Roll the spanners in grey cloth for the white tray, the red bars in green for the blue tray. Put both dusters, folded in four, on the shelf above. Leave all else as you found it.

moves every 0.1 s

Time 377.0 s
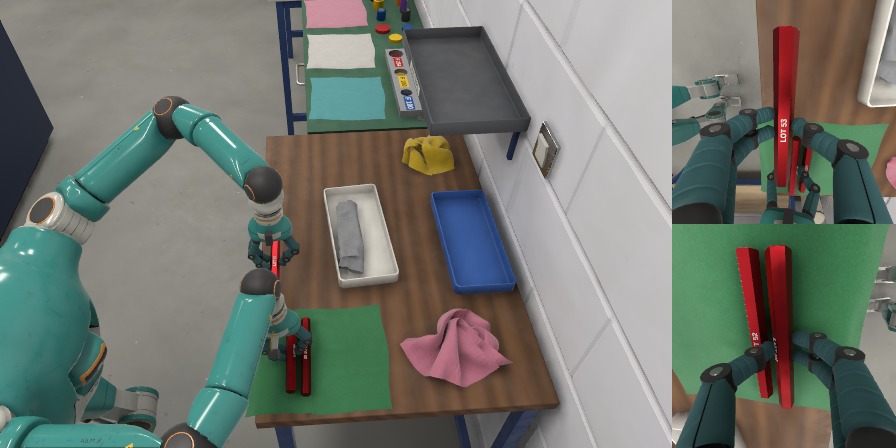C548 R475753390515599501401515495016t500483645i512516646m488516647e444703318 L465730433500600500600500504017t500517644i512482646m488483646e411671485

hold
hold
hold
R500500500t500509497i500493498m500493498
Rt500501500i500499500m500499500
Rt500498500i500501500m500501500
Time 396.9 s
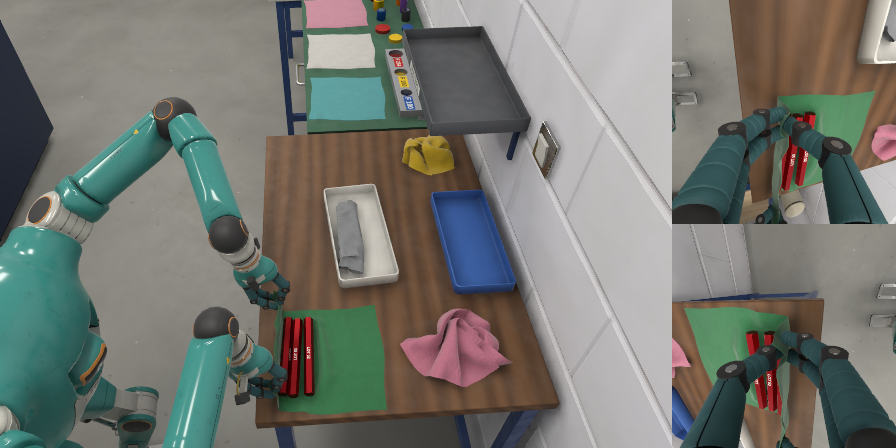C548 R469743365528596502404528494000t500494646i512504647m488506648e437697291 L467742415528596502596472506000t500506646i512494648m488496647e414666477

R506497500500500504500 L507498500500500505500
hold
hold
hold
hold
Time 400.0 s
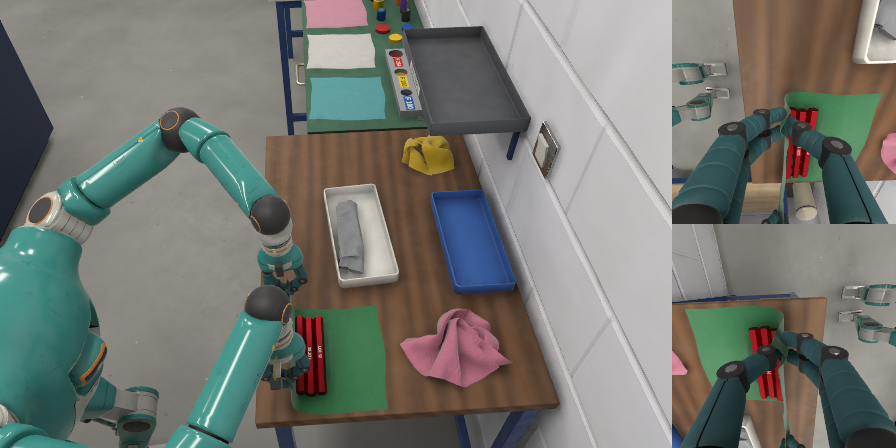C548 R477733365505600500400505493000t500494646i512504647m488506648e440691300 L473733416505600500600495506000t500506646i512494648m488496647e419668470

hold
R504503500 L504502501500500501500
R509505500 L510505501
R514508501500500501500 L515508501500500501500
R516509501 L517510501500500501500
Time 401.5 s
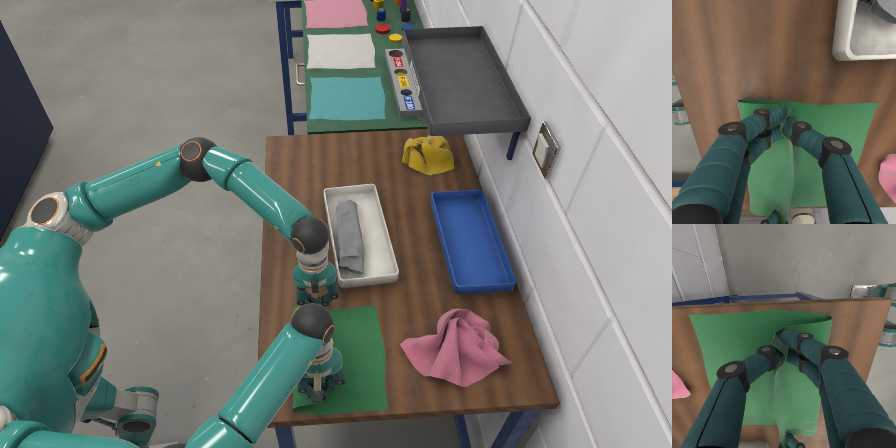C548 R493749366503600500400503493000t500494646i512504647m488506648e443700309 L489749417503600500600497506000t500506646i512494648m488496647e428680461

R503506500 L503506500
hold
hold
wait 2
R502500500i500493497 L502500500
R504500500t500506496i500495497m500494497 L503500500t500493497i500506497m500505498
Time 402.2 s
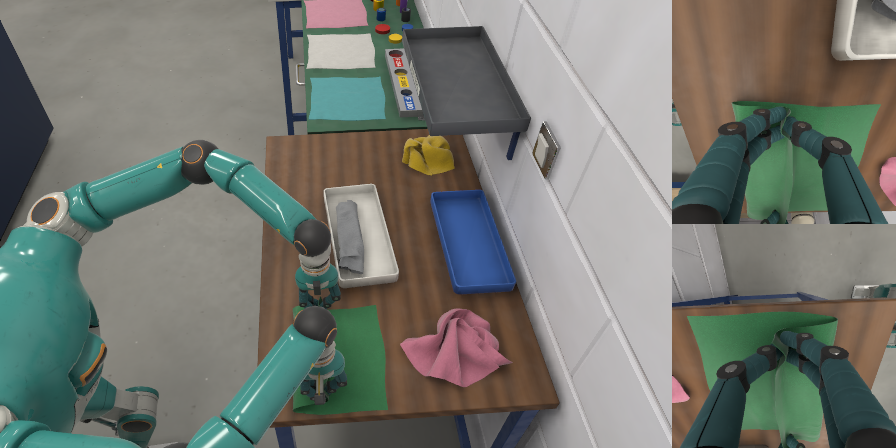C548 R494750366503600500400503493000t500494646i512504647m488506648e443700310 L490750417503600500600497506000t500506646i512494648m488496647e428681460

R504500500t500497499i500504499m500502499 L503500500t500502498i500498498m500496499
R503500500i500503499m500501499 L503500500t500502499i500498499m500497500
R503500500t500489500i500513500m500510500 L503500500t500511499i500489499m500488500
R503500501t500495500i500506500m500505500 L503500501t500506500i500495500m500493500
R503500501t500490500i500511500m500510500 L503500501t500510500i500490500m500489500
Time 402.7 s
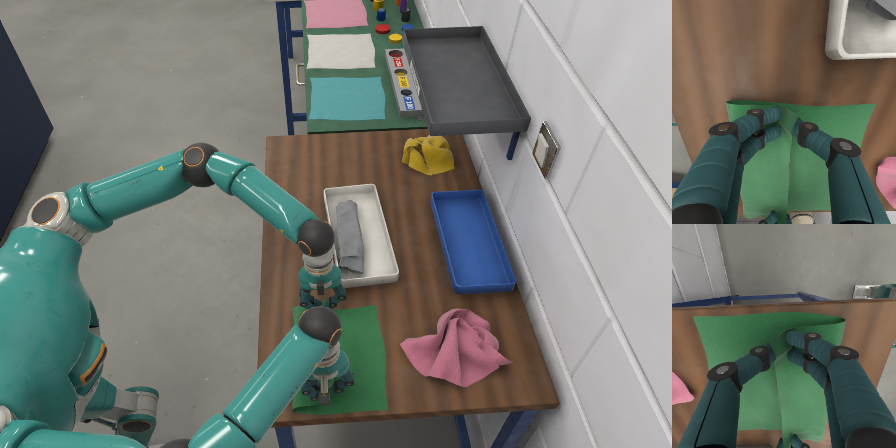C548 R496750366503600500400503493008t500487645i512512646m488512647e443700311 L492750417503600500600497507009t500514645i512488646m488488646e429682459

Ri500506500 L503500500
R501500500 Lm500495500
hold
hold
hold
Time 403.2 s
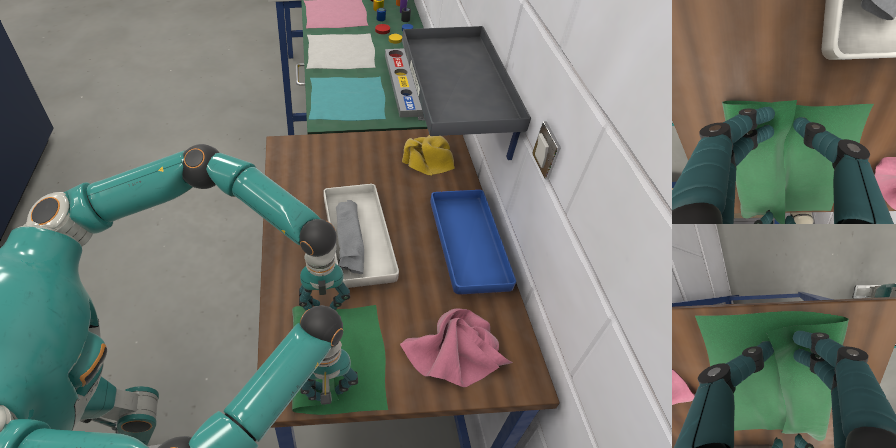C548 R496750366503600500400503493020t500480645i512518646m488518647e443700312 L493750417503600500600497506021t500519645i512482646m488482646e429682458

hold
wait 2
R500495500500500501500t500499500i500502500m500502500 L500495500500500501500t500502500i500498500m500499500
R500489500t500497500i500504500m500504500 L499489500500500502500t500504500i500496500m500497500
R500484500500500502500t500497500m500503500 L499484500500500502500
R499483499500500503500t500496500i500504500m500504500 L499484500500500502500t500504500i500496500m500496500
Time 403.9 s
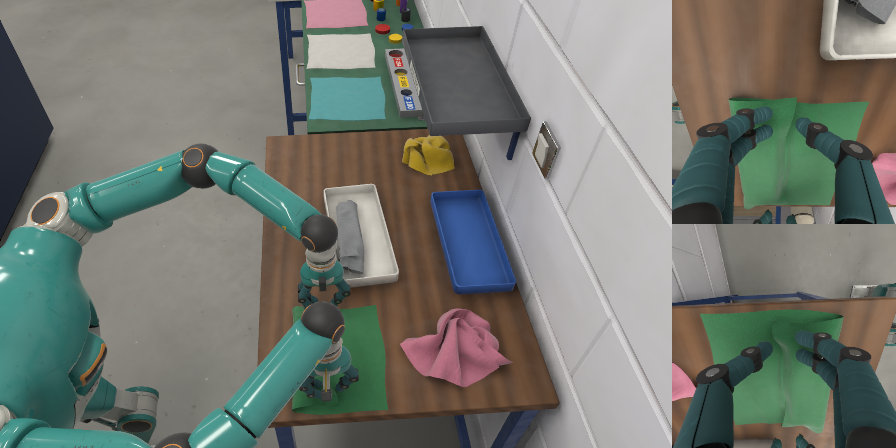C548 R496747366502600500400502493025t500479645i512520646m488521647e443698313 L492747417502600500600498507025t500522645i512479646m488480646e429681457

R499484500500500503500m500502500 L500485500500500503500
R500487500 L500487500
R500492500 L500492500
hold
hold
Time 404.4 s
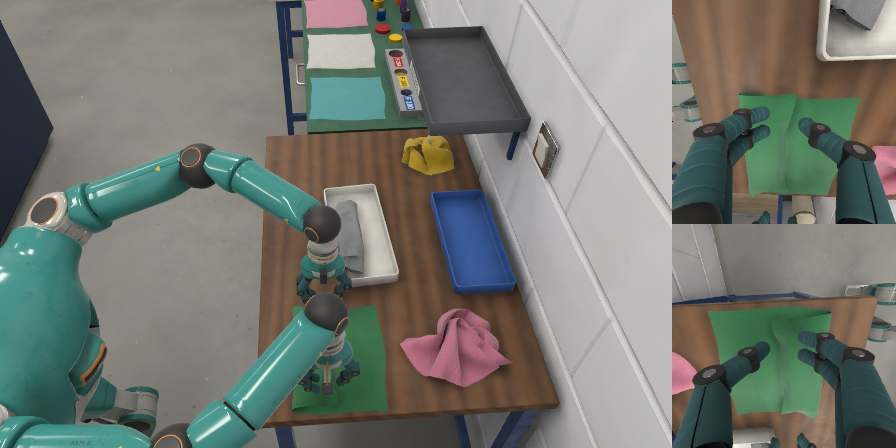C548 R496740366499600500400499493030t500476645i512524646m488523647e443696315 L492741417499600500600501507031t500525645i512476646m488477646e429680455

L500500500
B501500500
B509500499
B524501498
R503502501500500501500 B540503497
B549503496
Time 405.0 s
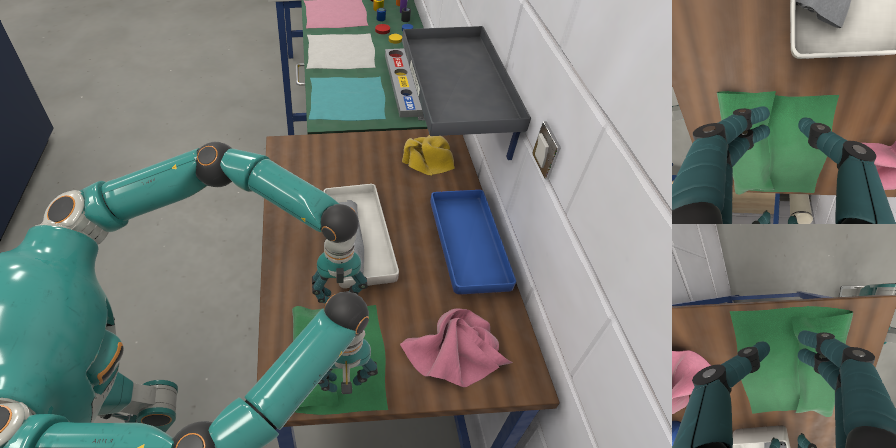C548 R504740366499600500400499494031t500476645i512524646m488523647e452696316 L501740417499600500600501506031t500525645i512476646m488477646e438679456

B551503496
B544503497
B530502498
B513501499
L496498499500500500500
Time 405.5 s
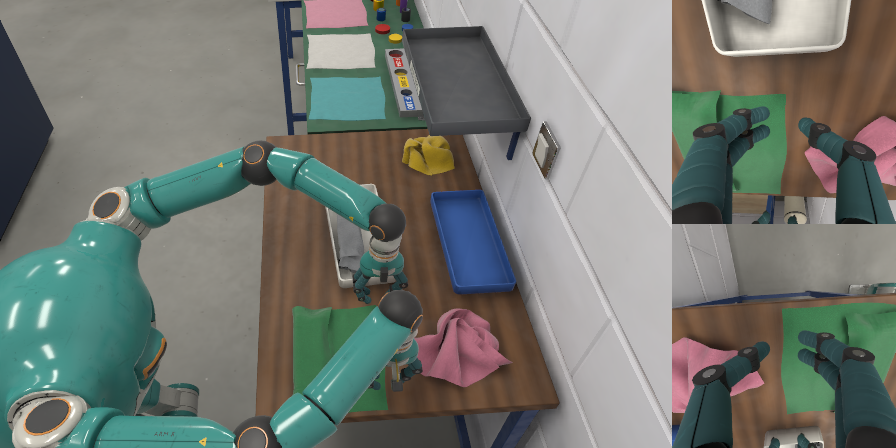C548 R525741368498600500400498495031t500475645i512524646m488523647e471696318 L523741419498600500600502505031t500525645i512476646m488477646e459680458

hold
L499499500
hold
hold
hold
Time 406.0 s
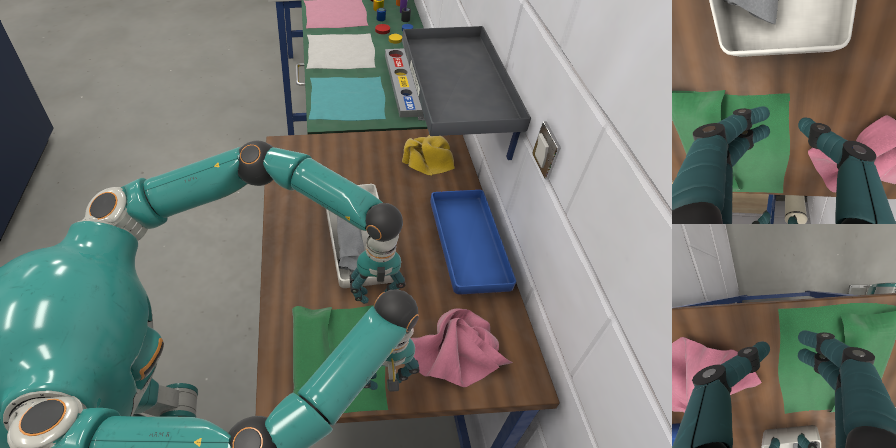C548 R524741367498600500400498495031t500475645i512524646m488523647e470696318 L521741419498600500600502505031t500525645i512476646m488477646e458680458

hold
R497504499 L497504499
R494509498 L495509499
R492514497 L492514498500499500500
R490516497500499500500m500499500 L490516497
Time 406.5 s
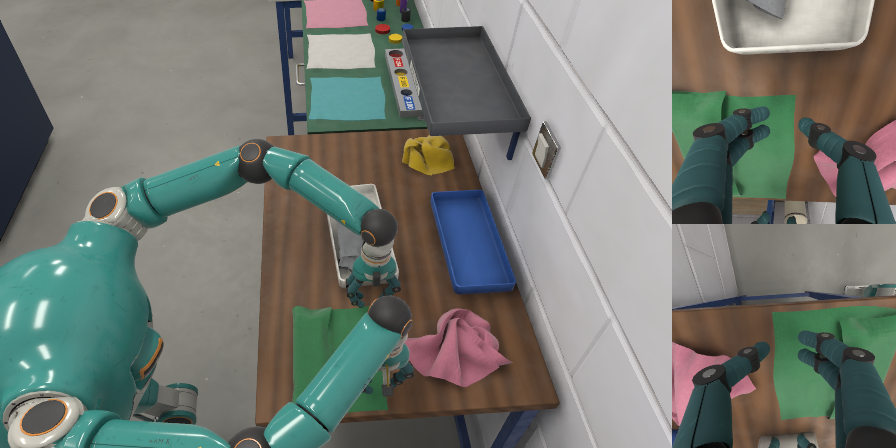C548 R521745367498600500400498495031t500475645i512524646m488523647e470698315 L518745418498600500600502506031t500525645i512476646m488477646e458680460

R490517496m500500499 L490516498t500497499i500503499m500503499
R491515497500499500500m500500499 L492515498t500501500i500499500m500499500
R494513498m500501500 L494513499t500497500i500502500m500502500
R497510499 L497511499t500495499i500504500m500504500
R499509500m500500501 L499509500t500492498i500506499m500506499
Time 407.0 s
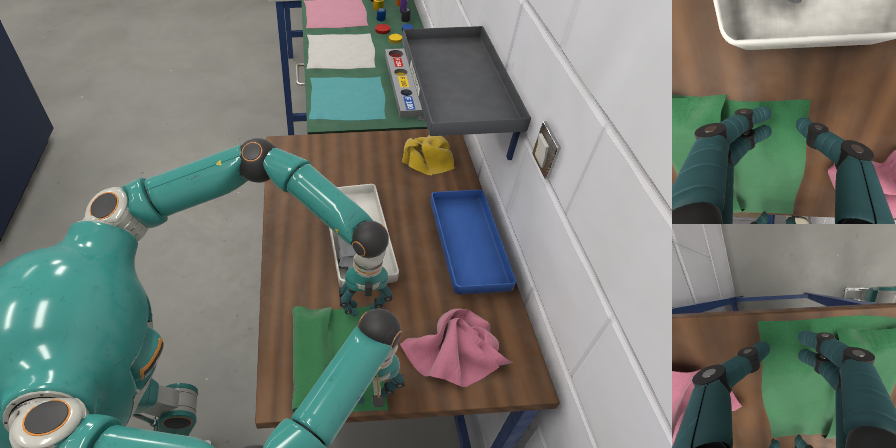C548 R518752365499600500400499494031t500475645i512524646m488524646e470702310 L515752417498600500600502506025t500521644i512479646m488480646e458682463

R500509500 L500509500t500502501i500499501m500498501
R500509500 L500508500i500497501m500496501
R500508500 L500508500
R500505500 L500505500i500498500m500498500
Lt500501500
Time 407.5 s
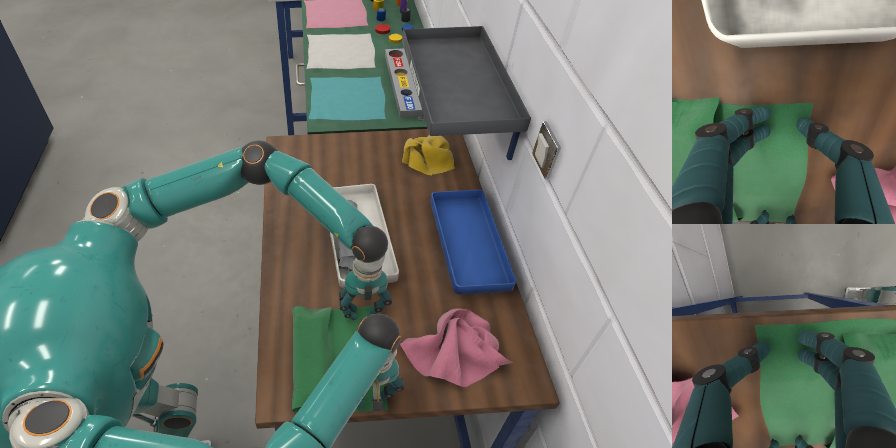C548 R518755365499600500400499494030t500475645i512524646m488523647e470704309 L515755417499600500600501506029t500523645i512477647m488477647e458684463

hold
L500502500t500502500
R500501500t500502500i500498500m500498499 Lt500501500i500501500m500501500
R499502500t500504499m500496499 L499502500t500496499i500504499m500504499
R498503500t500508498i500494499m500493498 L498502500t500492498i500507498m500507498
Rt500510497i500492498m500491498 L498502500t500489497i500508498m500508498
R498502500t500509497 L498502500i500507498m500507498
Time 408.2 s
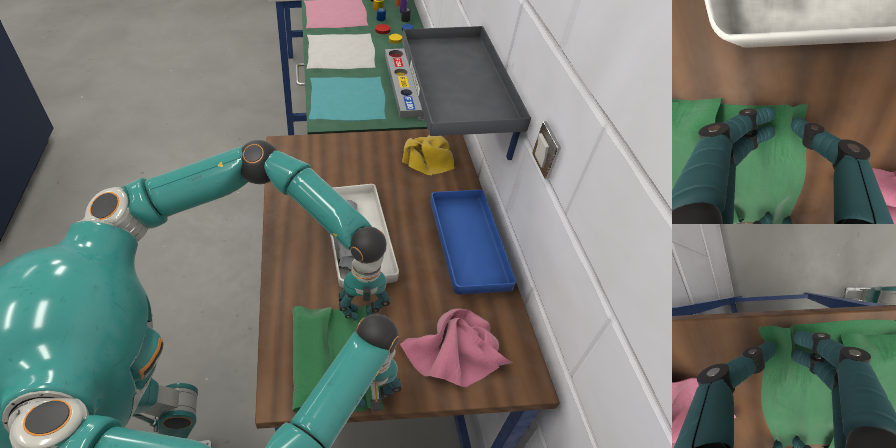C548 R517756365499600500400499494015t500484643i512517645m488516645e470705309 L514756417498600500600502506014t500515643i512484645m488484645e458684463

R498501500i500494499m500494499 L498501500t500494499i500505499m500505499
R498501499t500504499i500496499m500496499 L498500500t500496499i500504499m500504499
R498500499t500503500i500496500m500496500 L498500500t500496500i500504500m500503500
R498500500t500503500m500497500 L498500500m500503500
R498500500t500503500i500497500m500497500 L498499500t500497500i500503500m500503500
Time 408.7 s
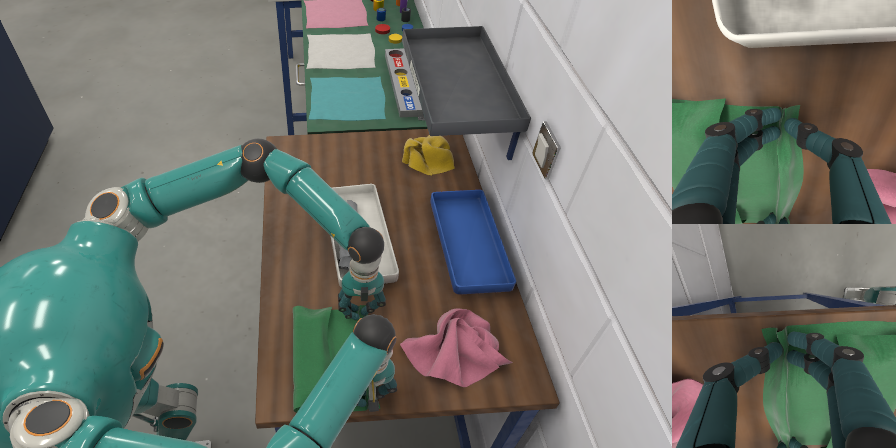C548 R516756365499600500400498494004t500490642i512512644m488510644e469705308 L513756417498600500600502506003t500509642i512489644m488489644e458684464

R498500500t500503500i500497500m500497500 L498500500t500497500i500503500m500504500
R498500500t500503500i500497500m500497500 L498500500i500503500
R498500499t500503500i500497500 L498500500t500497500i500503500m500503500
Ri500497499m500497499 Lt500497499i500503499m500503499
Rt500503499i500497499m500497499 Lt500497499i500504499m500503499
Rm500497499 Lt500498500i500503500m500502500
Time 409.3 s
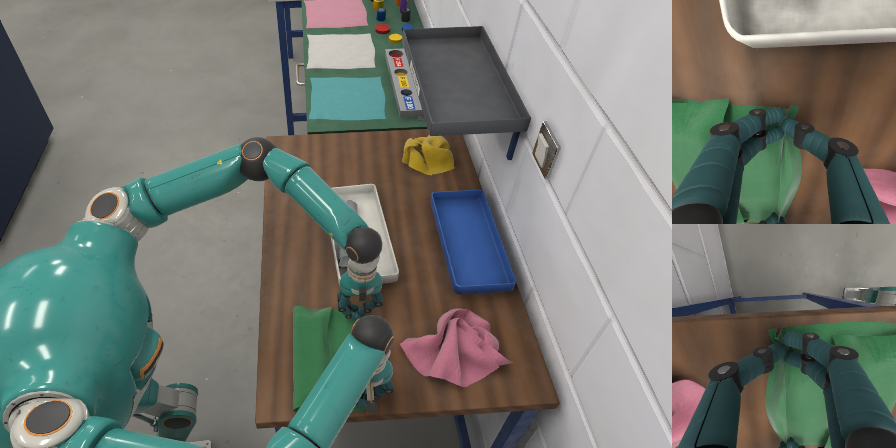C548 R515756365499600500400499494000t500494642i512507644m488506644e469705307 L512756417498600500600502506000t500506642i512493644m488493644e457683465

Rt500502500i500498500 Lt500499500i500502500m500501500
Li500501500
Rt500501500i500499500m500498500 Lt500500501m500500501
Rt500501500i500499500 Lm500501500
Lt500499500
Li500502500m500502500
Rt500501500i500499500
hold
Rm500498500 Lt500498500
Lm500502499
hold
L500501500t500497499i500503499
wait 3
Rt500501500
hold
hold
R499497500 L499497500
R498493500 L498493500
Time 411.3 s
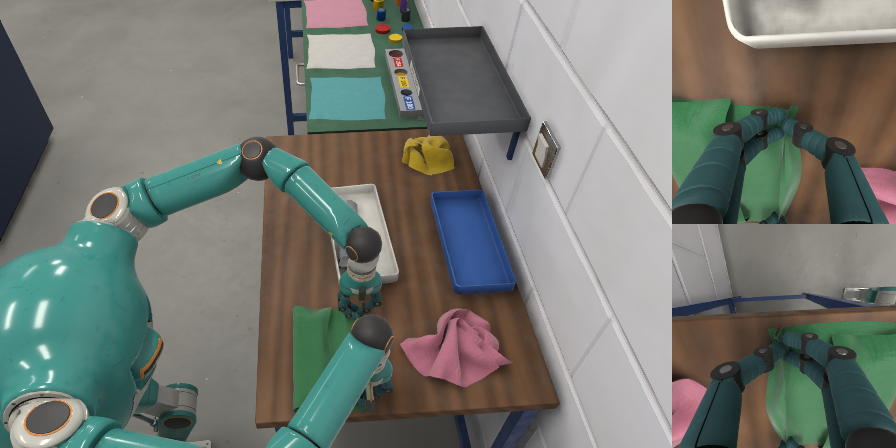C548 R514755365498600500400498494000t500493643i512507645m488506645e469705307 L512755417498600500600502506000t500506644i512493645m488493645e457683465

R498490500 L498489500
R498490500 L498489500
R497490499t500502500 L497489500m500503499
R496490499 L496490500
R493489499 L494488500500499500500
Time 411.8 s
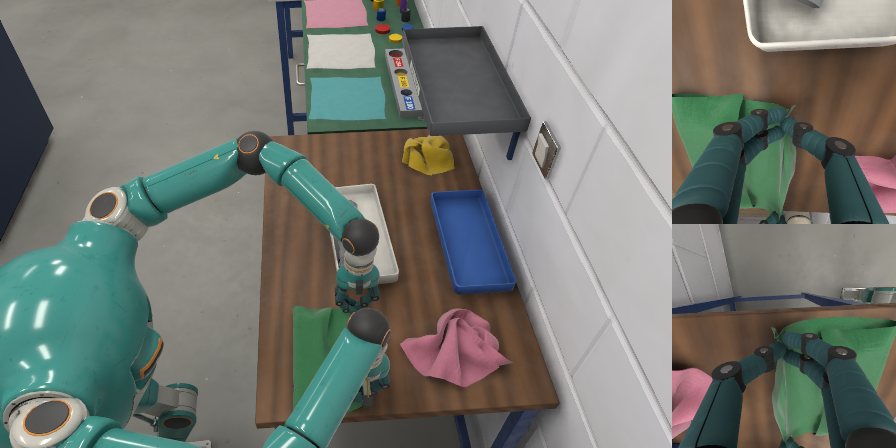C548 R513749365499600500400499494000t500494644i512507645m488506646e469702306 L510749417498600500600502506000t500506644i512494645m488494645e456680466

R491488499t500502499i500498500m500497499e499491496 L492487500
R490487499e498489494 L489486500
R488487499e498492494 L487486500
R486488499 L486487500
R486489498 L485488499
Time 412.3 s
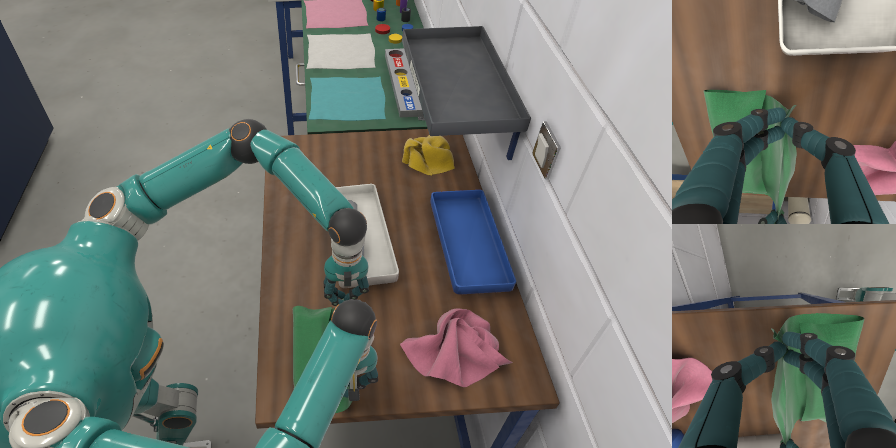C548 R507743365499600500400499494000t500494644i512507645m488506646e468698303 L504742417499600500600501507000t500506644i512494645m488494645e453675469

R485490498 L484490499
R485491499 L484490499e492489507
R484492499 L483492500e492489507
R482495498 L482494499
R482497498 L481497499
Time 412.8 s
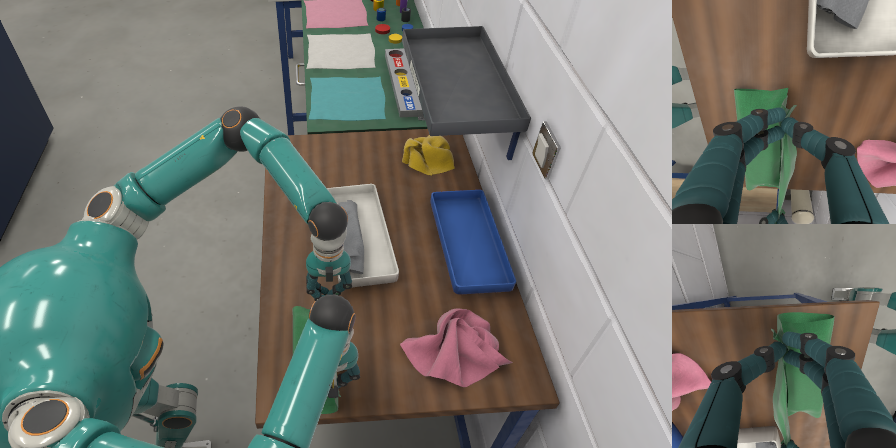C548 R497739364499600500400499494000t500494644i512507645m488506646e466696299 L494738416499600500600501507000t500506644i512494645m488494645e449670473

R482499498 L481499499
R482501498 L481500499
R483502498500500501500 L482501499
R484502499 L484502499
R487502499 L487503500
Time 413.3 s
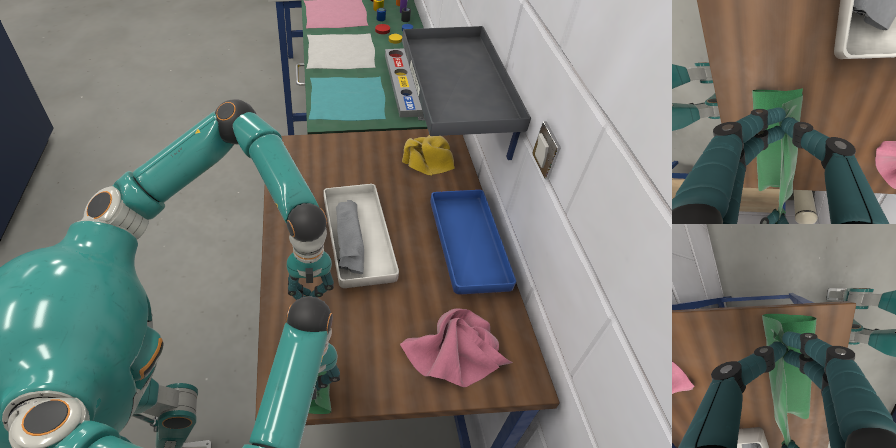C548 R489739363499600500400499494000t500494644i512507645m488506646e465697295 L485738415499600500600501507000t500506644i512494645m488494645e446668477

R493501499 L492502500
hold
hold
hold
R495503499 L495503500
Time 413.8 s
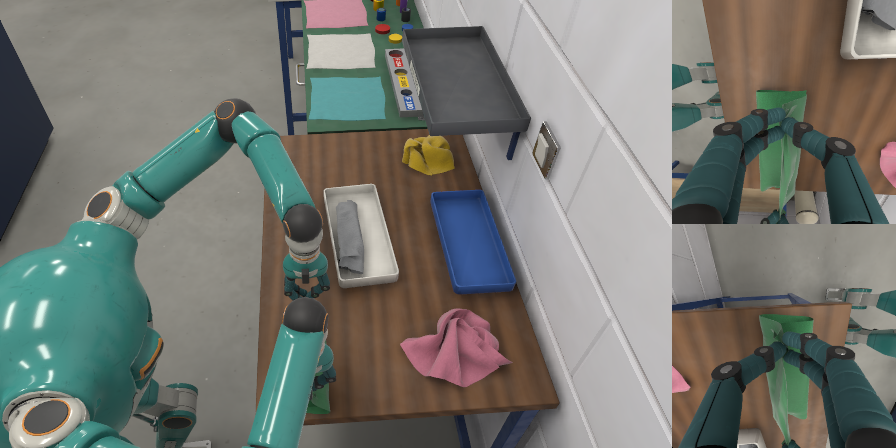C548 R487739363498600500400498494000t500494644i512507645m488506646e465697294 L483738415498600500600502507000t500506644i512494645m488494645e445668478

R490506499 L491507500
R487508499 L488509500
R487508499 L487510500
R487508499 L488509500
R488507499 L488508500
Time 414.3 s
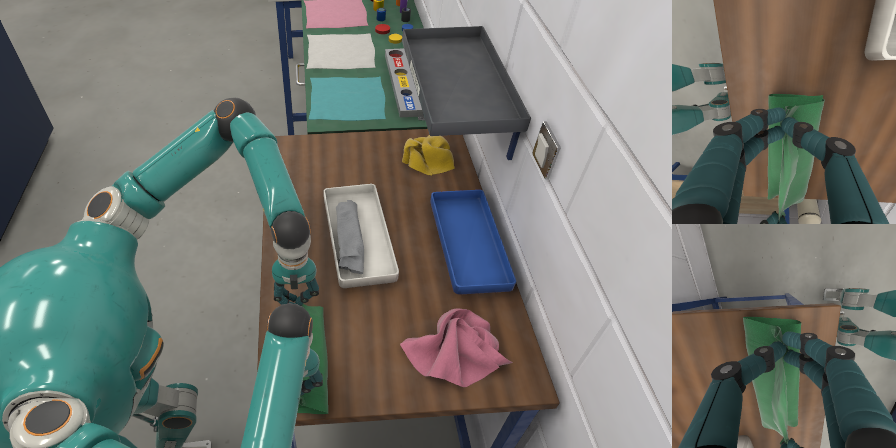C548 R480743363499600500400499493000t500494644i512507645m488506646e464699292 L477743415498600500600502507000t500506644i512493645m488494645e445669480

R489506498m500497499 L489507499
R490506498 L490506499
R491506499 L491506500
R491506499 L491506500e498498501
R491505499e499499497 L491505500e498497501
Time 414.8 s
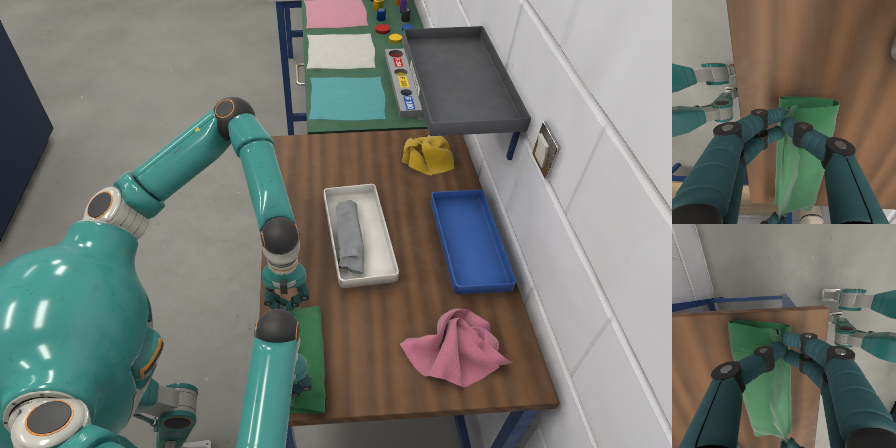C548 R476746362499600500400499494000t500493644i512507645m488506646e463700290 L472746415498600500600502507000t500506644i512493645m488494645e444669481

R491504499e499499498 L491504500
R491503499e499499499 L491503500
R491503499 L492503500
R492502499 L492502500
R492503499 L492503500
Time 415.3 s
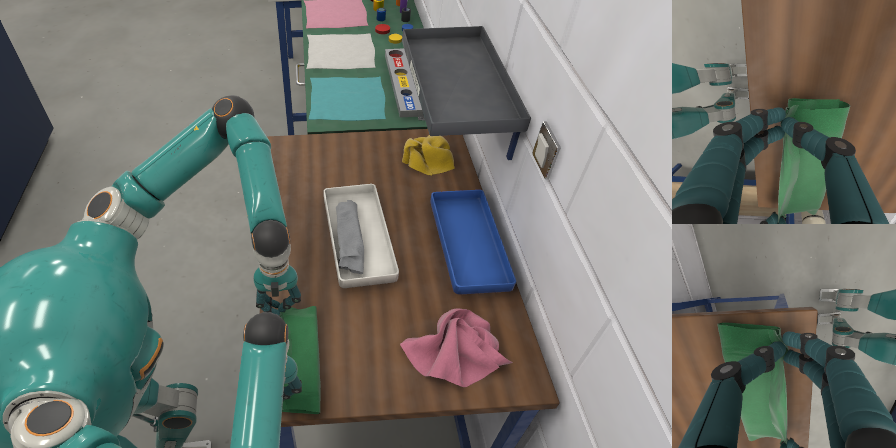C548 R470748362499600500400499494000t500493644i512507645m488506646e462700289 L467748414498600500600502507000t500506644i512493645m488494645e444669482

L495501500
hold
R500500499
hold
R499499500
R498496500 L498496501
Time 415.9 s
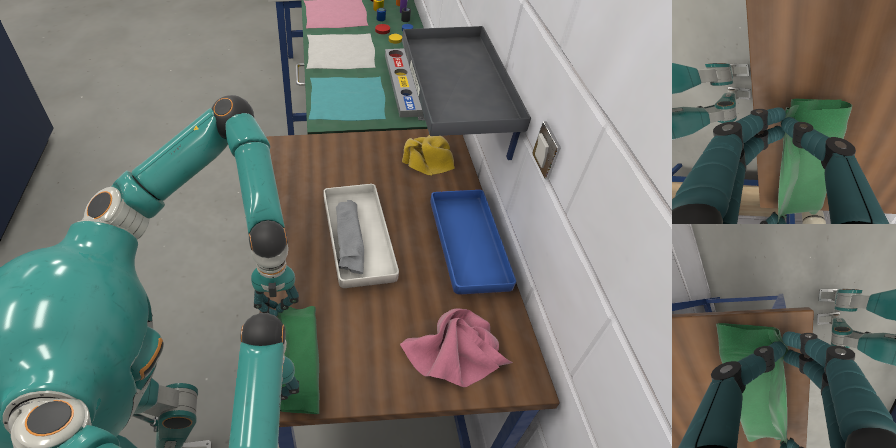C548 R469748362498600500400499494000t500493644i512507645m488506646e462700289 L466748414498600500600502507000t500506644i512493645m488494645e443669482

R497493500 L497493500
R496492499 L496491500
R495491499 L495491500
R494492499 L494492500
R493493499 L493494500
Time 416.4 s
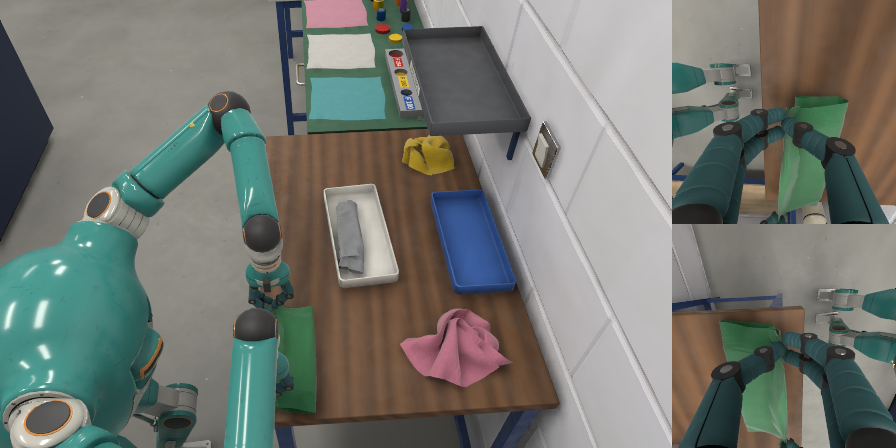C548 R467744362499600500400499493000t500493644i512507645m488506646e462698289 L463744414498600500600502507000t500506644i512493645m488494645e442667483

R492495499 L492495500
R492497499 L492496500
R492498499 L491498500
R491500499 L491500500
R492505499 L492505500
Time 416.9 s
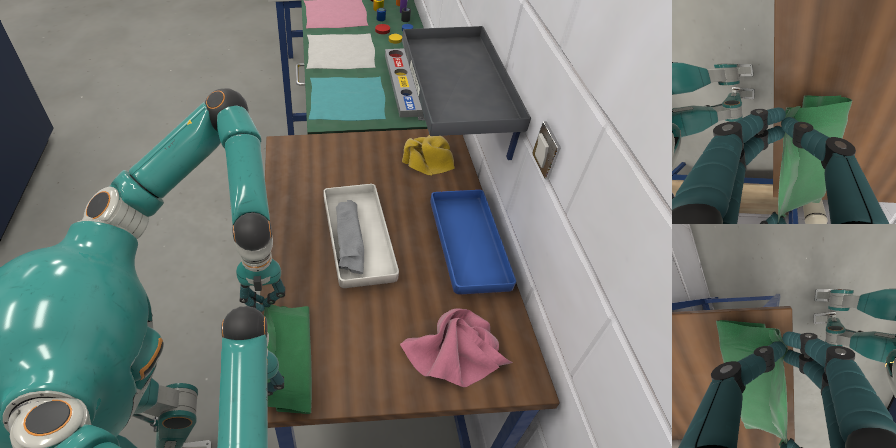C548 R462743362499600500400499493000t500493644i512507645m488506646e462697288 L459743414498600500600502507000t500506644i512493645m488494645e440665484

R492509499 L492510500
R494513499 L494513500
R495515499 L495514500
R497515500 L497514499e503501497
R498513500 L499514499e504503497
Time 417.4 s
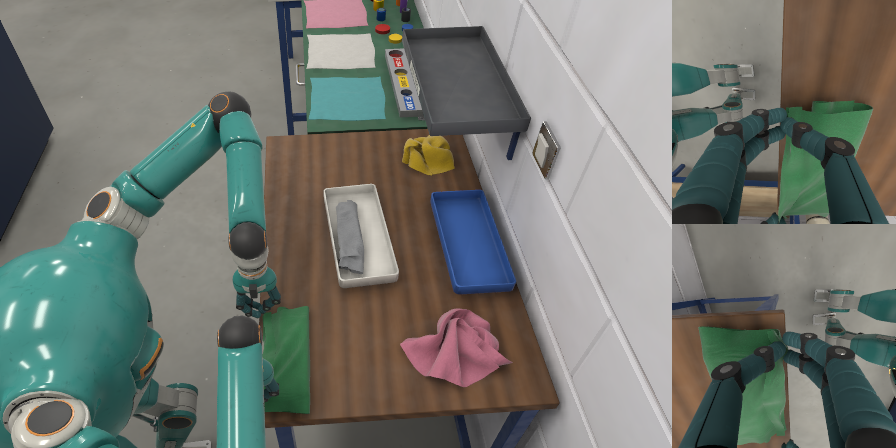C548 R460749361499600500400499494000t500493644i512507645m488506646e462701287 L456749414498600500600502507000t500505644i512495645m488495645e442667483

R499513500 L500513500e504505498
R500511500 L500512500
R500507501 L500507500
hold
R500500500 Lt500501501i500499501m500499501
Lt500498499i500502500m500501500
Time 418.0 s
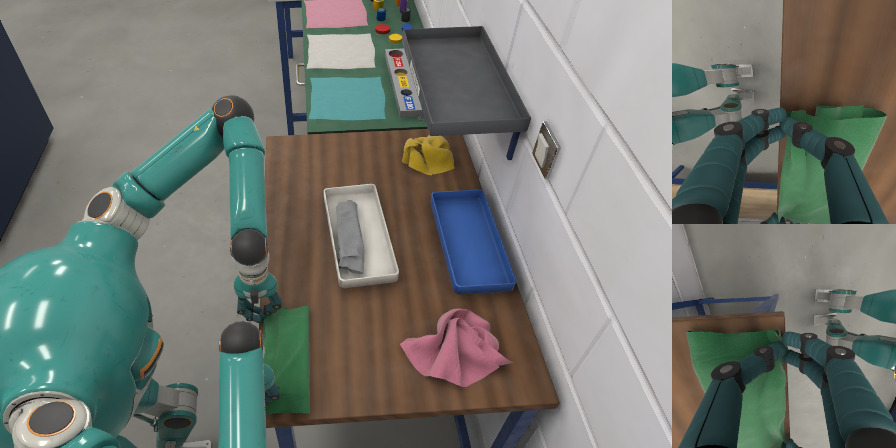C548 R460754361499600500400499494000t500493644i512507645m488506646e462703287 L456754414498600500600502507000t500505644i512494646m488494645e443669482

hold
R499501500t500501500i500499500m500499500 Lt500500499i500501500m500501500
Rt500496501i500504501m500504500 L499501500t500505501i500496501m500496501
R498502500t500493502i500506501m500507501 L498502500t500509502i500492501m500492501
R497502500t500493502i500506501 L497502500t500507502i500493501m500493501
R497501500t500492501i500507501m500508501 L497501499t500508501i500492500m500492500
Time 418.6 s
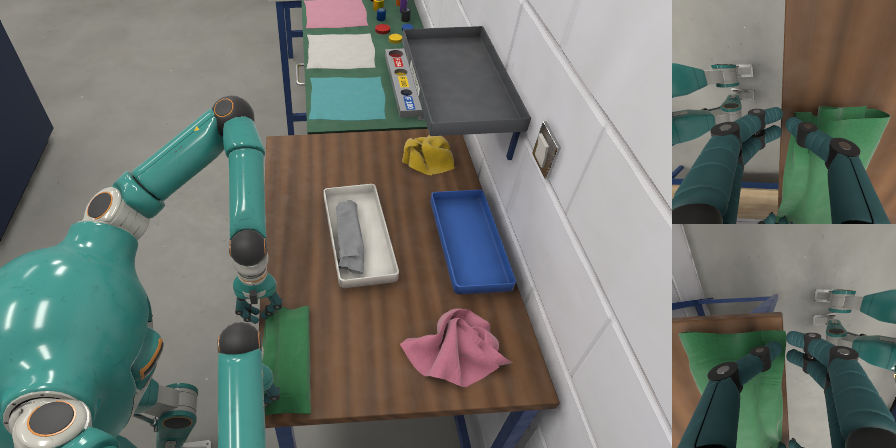C548 R459755361499600500400499494006t500488645i512511646m488511646e462704287 L456755414498600500600502507006t500512645i512489646m488489646e443669482

R498500499t500496500i500504500m500504500 L497500499t500504500i500495500m500496500
R498500499t500495500i500505500m500506500 L497500500t500506500i500494500m500494500
R497500500 L498500500
Rt500497500i500503500 L499500500
hold
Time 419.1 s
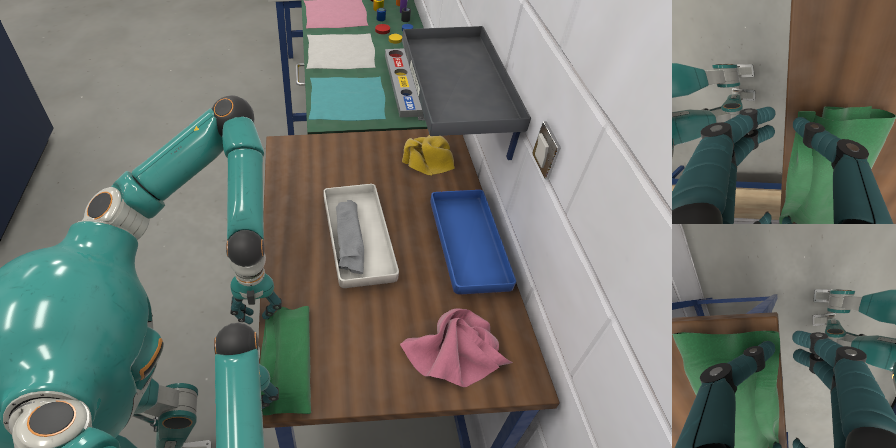C548 R458755361499600500400499494019t500481646i512518647m488518647e462704287 L454755414498600500600502507020t500519645i512482647m488482646e443669482

hold
hold
R497500500t500499500i500501500m500501500 L496500500t500501500i500499500m500499500
R494501499i500502500 L493501500t500502500i500498500
R492501499t500499500m500501500 L492501499m500499500
R492501499t500498500i500502500m500502500e499496500 L492501499t500502500i500498500m500498500
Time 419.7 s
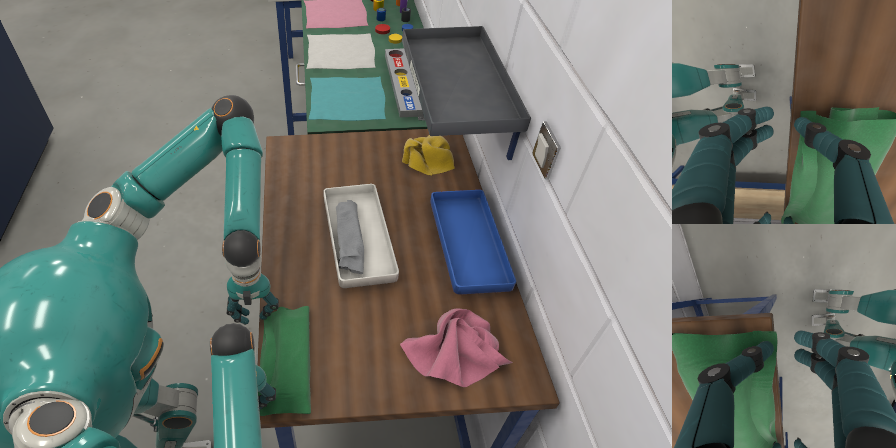C548 R456755361499600500400499494023t500479646i512520647m488519647e462704287 L452755413498600500600502507023t500521645i512480647m488481646e443669482

R491501499 L492501499
R492501499t500497500i500503500m500503500 L492501500t500503500i500497500m500497500
R493500499i500502500 L493499500t500502500
R494496500t500496500i500504500m500504500 L495495500t500504500i500496500m500496500
R496490500 L496489500
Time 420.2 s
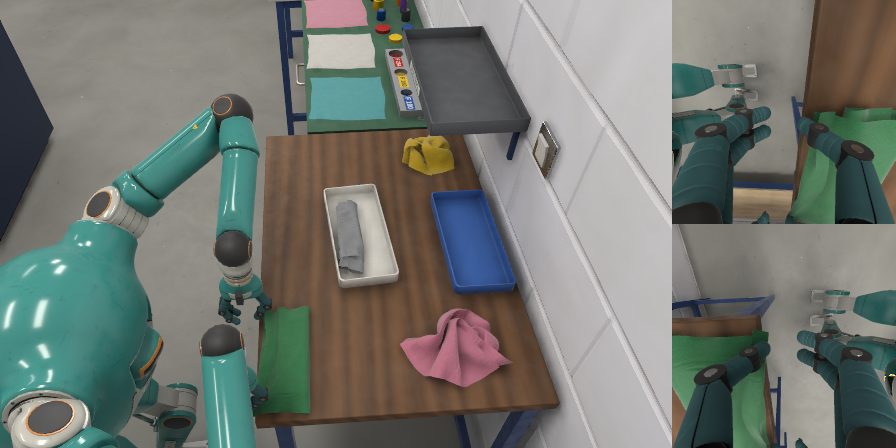C548 R452754361499600500400499494030t500476646i512523647m488523647e462702287 L448754413498600500600502507030t500524645i512477647m488477646e443668482

R499484500t500497500i500504500m500504500 L498484500t500504500i500496500m500496500
R500481500t500497500i500503500m500504500 L500482500t500503500m500496500
R500482500t500497500i500504500m500504500 L500482500t500504500i500496500m500496500
R500484500t500497500 L500484500
R500487500 L500487500
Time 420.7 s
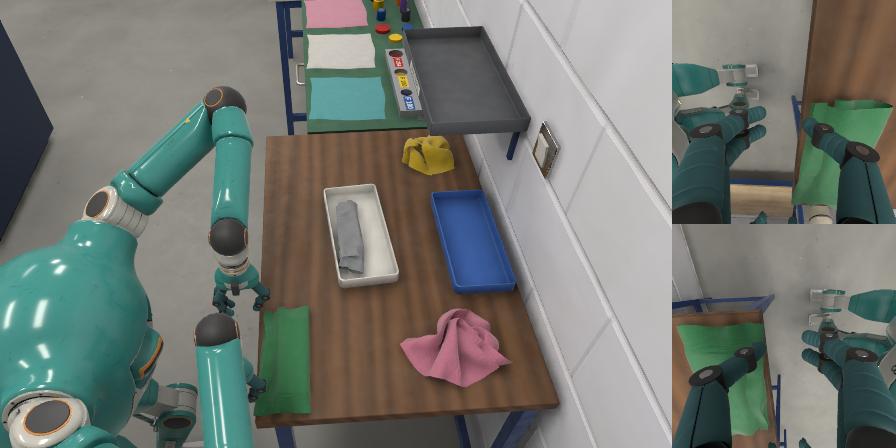C548 R451745361499600500400499494040t500471646i512528647m488528647e461697287 L448745413498600500600502507040t500529646i512472647m488472647e439664484

R501493500 L500493500
R500498500
R500500500
hold
R501500501t500499500i500501500m500501500 L500499501
R504500504 L501498505
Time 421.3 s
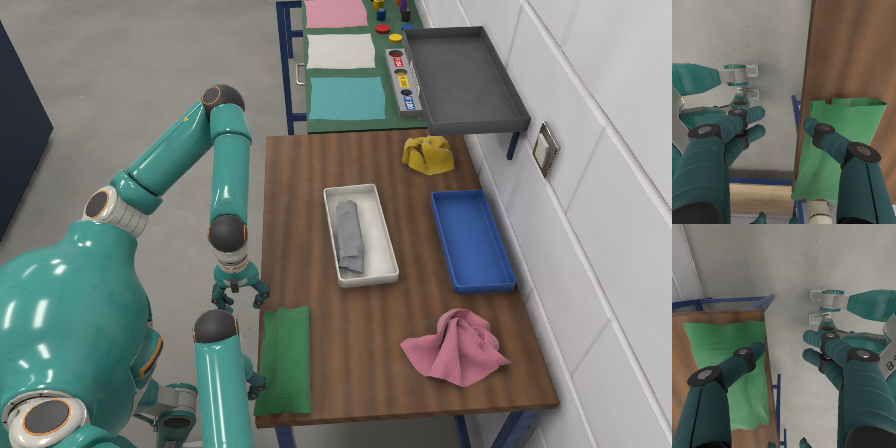C548 R451743361499600500400499493042t500470646i512529647m488529647e461696288 L448743413498600500600502507042t500530646i512471647m488471647e439663484

R507499508t500497500i500503500m500503500 L502496511
R511498513 L502494518500500499500
R514498516500501499500t500497500i500503500m500504500 L503491524
R516498519t500497500i500504500m500504500 L503489528
R518498520500501499500t500497500 L503489530e474503524
